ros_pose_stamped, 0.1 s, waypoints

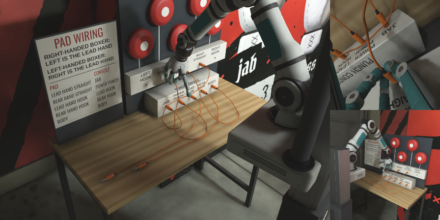R 668 -82 178, 34 -4 -94, 93 -11 35, 92, tips 0 -119 127, 10 -4 149, 13 16 151, -14 18 152, -11 -4 149. Base. Camera -245 955 942, 56 -61 -56, -73 -68 1
pose: {position: {x: 0.6684, y: -0.0822, z: 0.1784}, orientation: {x: 0.737, y: 0.653, z: 0.118, w: 0.130}}
gripper: {position: 0.0923}
thumb: {thumb_x: 0.0000, thumb_y: -0.1187, thumb_z: 0.1270}
index: {index_x: 0.0097, index_y: -0.0035, index_z: 0.1485}
middle: {middle_x: 0.0132, middle_y: 0.0163, middle_z: 0.1508}
ring: {ring_x: -0.0144, ring_y: 0.0177, ring_z: 0.1518}
little: {little_x: -0.0106, little_y: -0.0038, little_z: 0.1488}
base: {forward: 0.0000, left: 0.0000, turn_left: 0.000}

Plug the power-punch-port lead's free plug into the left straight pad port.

pose: {position: {x: 0.6690, y: -0.0821, z: 0.1770}, orientation: {x: 0.737, y: 0.653, z: 0.117, w: 0.129}}
gripper: {position: 0.0775}
thumb: {thumb_x: 0.0000, thumb_y: -0.1187, thumb_z: 0.1269}
index: {index_x: -0.0052, index_y: 0.0025, index_z: 0.1393}
middle: {middle_x: 0.0042, middle_y: 0.0104, middle_z: 0.1475}
ring: {ring_x: -0.0044, ring_y: 0.0118, ring_z: 0.1486}
little: {little_x: 0.0035, little_y: 0.0033, little_z: 0.1400}
base: {forward: -0.0004, left: 0.0001, turn_left: 0.000}
